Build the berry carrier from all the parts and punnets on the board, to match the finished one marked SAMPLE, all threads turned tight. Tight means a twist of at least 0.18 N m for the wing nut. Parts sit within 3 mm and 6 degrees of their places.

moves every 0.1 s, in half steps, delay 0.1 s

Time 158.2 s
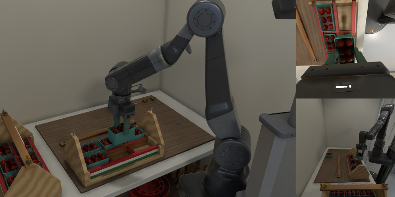C527 R484672511500600500559500419054e543551477

R503528497500504500500
R501508499
hold
hold
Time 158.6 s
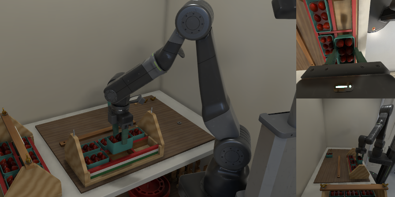C527 R483680510500600500556500417054e538553479

hold
hold
R504500502
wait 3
R501518499
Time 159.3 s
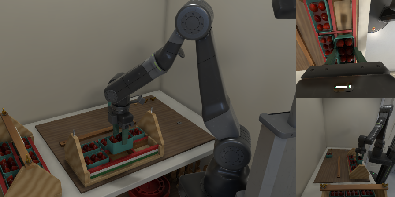C527 R484680511500600500556500417054e537553479

R501540499
R500550500
R501548501
R503538500
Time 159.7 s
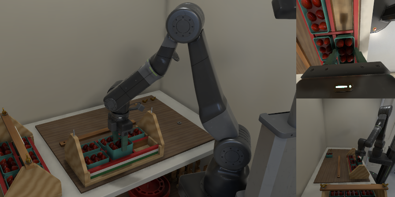C527 R483689510500600500556500417054e532556480

R503526500500500500510
R503512500500500500509
R503502500
hold
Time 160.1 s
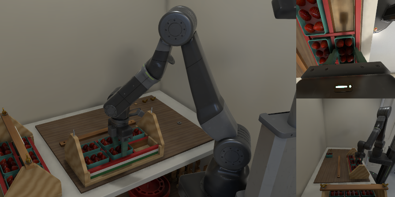C527 R483694511500600500556500417058e527559482

hold
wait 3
R501478501
R501460507500496500500
R499464525500486500500
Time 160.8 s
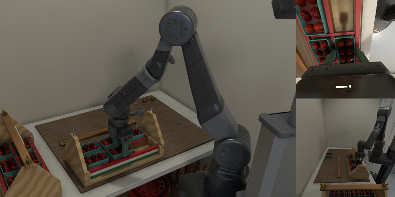C527 R483693511501600500556500417063e528558482

R496478547500478500509
R494486565500472500500
R493488576500468500500
R495490580500466500500
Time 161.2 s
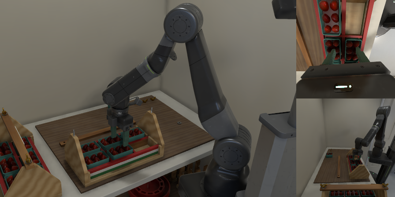C527 R482687520500600500568500427072e530557485

R495490580501464501500
R495492580501464501500
R495492580500466500500
R492492580500466500500
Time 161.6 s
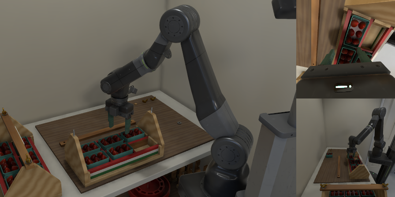C527 R481685538500600500585500448072e529560494

R492494580501464501500
R495494580501464501500
R496494579500466500500
R493496579500466500500
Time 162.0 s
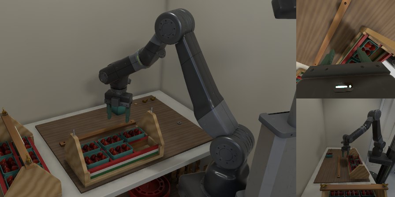C527 R478684556500600500596500473072e526565504

R493496579501464501500
R495496580503464500500
R495498580503466500500
R493498579500466500500
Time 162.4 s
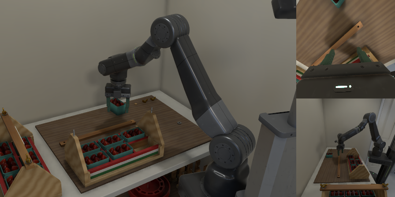C527 R477683574500600500600500500072e523572514

R493498579500466500500
R493500579501466501500
R495502578501464501500
R496504579500464500500
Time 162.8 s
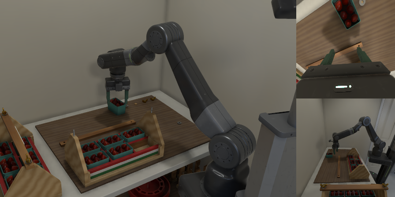C527 R474683592500600500596500526072e521581524

R493506579500466500500
R495508578501466501500
R495512572501468501500
R497516554501474501500
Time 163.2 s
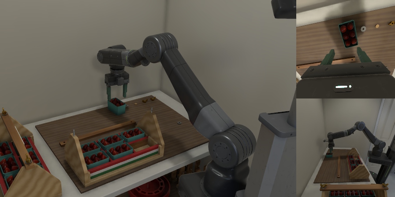C527 R473685610500600499586500552072e518594535

R498518531503482500500
R501510513
R500502503500498500500
hold
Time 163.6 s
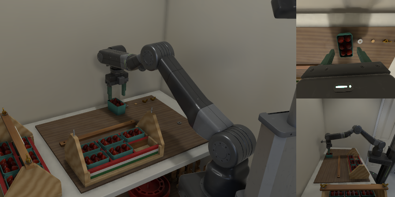C527 R472688618500600500578500563072e516603541

hold
hold
hold
R503496497
hold
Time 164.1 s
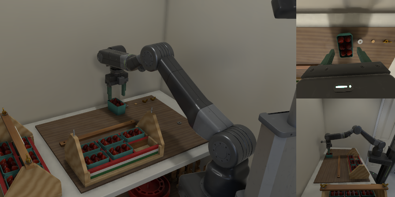C527 R472689618500600500577500563072e516604541

R503496497
hold
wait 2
R503516500
R503532500501498501500
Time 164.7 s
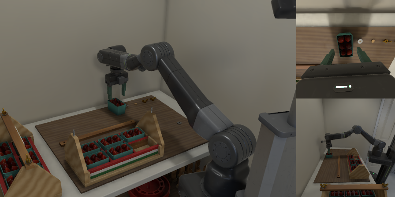C527 R472688618500600500577500563072e516603541

R501536499
R501528499
R501524499
R501520499
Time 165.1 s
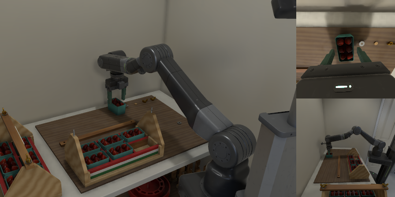C527 R472696618500600500577500564072e515606542

R501510499
hold
hold
R504498499500500500479
hold
